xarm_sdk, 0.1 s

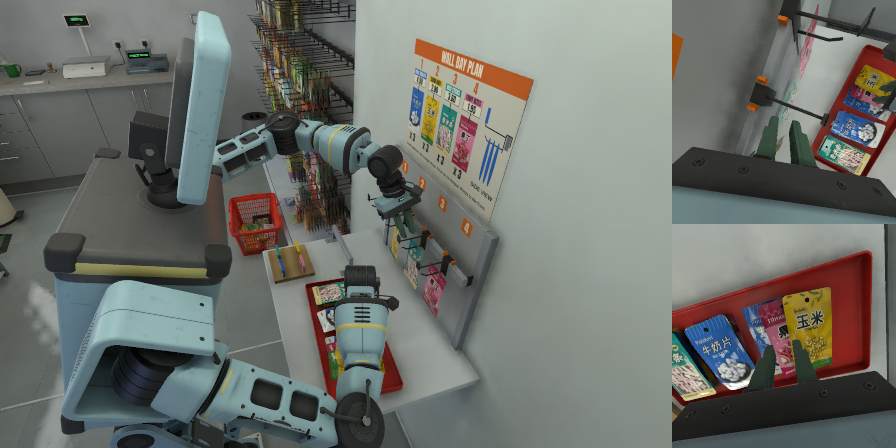R 431 -74 868, 0 0 -100, -12 -99 0, 25. L 623 68 1071, 28 -27 -92, -96 -14 -25, 17. Base. Camera 207 -622 1674, 24 77 -59, 96 -29 0
right.set_servo_cartesian([431.3, -73.8, 868.3, -179.8, 0.2, -7.1])
right.set_gripper_position(190)
left.set_servo_cartesian([623.3, 67.7, 1070.7, -165.1, -17.4, -86.1])
left.set_gripper_position(130)
base.move(0.0, 0.0, 0.0)

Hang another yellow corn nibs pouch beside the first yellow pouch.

right.set_servo_cartesian([431.2, -74.3, 868.2, -179.9, 0.2, -6.6])
left.set_servo_cartesian([623.3, 67.7, 1070.7, -165.2, -17.4, -86.0])
base.move(0.1, 0.0, 0.0)
